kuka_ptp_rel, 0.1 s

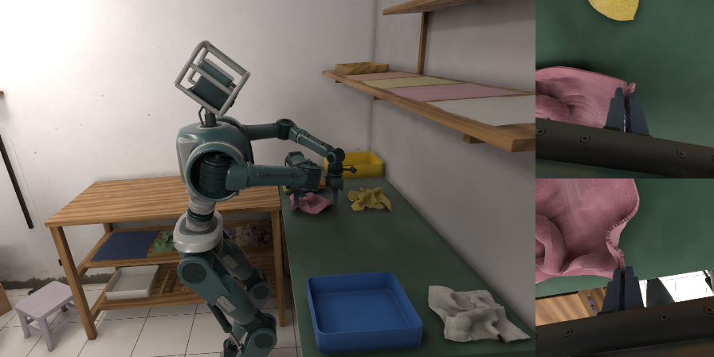R joints 77 -14 -97 78 -102 80 -83, 339 178 76, -1 7 -100, -6 -100 -7, 3. L joints 86 32 -103 85 85 -78 -129, 509 167 75, 0 7 -100, -6 -100 -7, 4. Torso joints 394. Base. Camera 155 -1166 723, 4 93 -36, 99 -8 -7

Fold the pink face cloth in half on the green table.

R: PTP_REL {A1 1.40, A2 0.05, A3 1.10, A4 0.77, A5 1.02, A6 1.36, A7 0.50}
R: GRIP(5.4)
L: PTP_REL {A1 1.42, A2 0.13, A3 0.40, A4 0.13, A5 1.24, A6 -0.87, A7 -0.36}
L: GRIP(0.0)
SET_torso({t1 -0.8})
